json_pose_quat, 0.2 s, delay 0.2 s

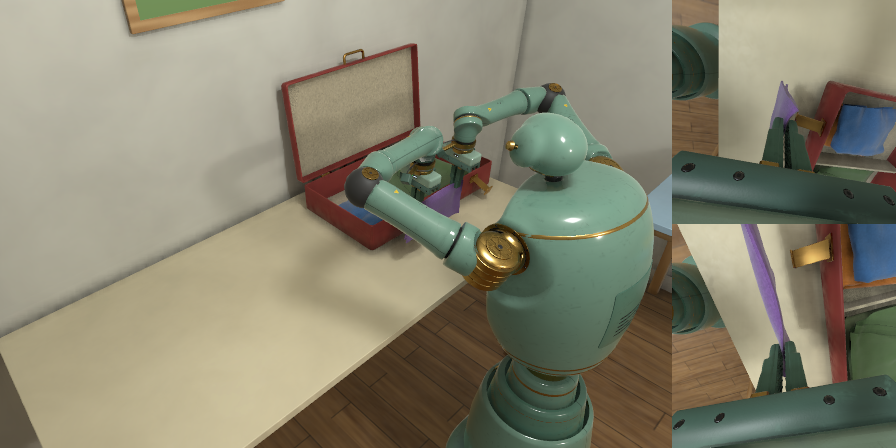R 446 -116 231, 9 0 -100, 100 -2 9, 6. L 449 60 231, 9 0 -100, 100 -2 9, 4. Base. Camera -349 1022 1037, 63 -52 -57, -66 -75 -4
{"right": {"position": [0.446, -0.116, 0.231], "rotation": [0.034, 0.714, 0.699, 0.032], "gripper": 0.006}, "left": {"position": [0.449, 0.060, 0.231], "rotation": [0.032, 0.713, 0.699, 0.033], "gripper": 0.004}, "base": [0.000, 0.000, 0.000]}

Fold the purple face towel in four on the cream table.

{"right": {"position": [0.446, -0.116, 0.232], "rotation": [0.038, 0.714, 0.698, 0.032], "gripper": 0.007}, "left": {"position": [0.450, 0.060, 0.233], "rotation": [0.035, 0.713, 0.699, 0.038], "gripper": 0.000}}
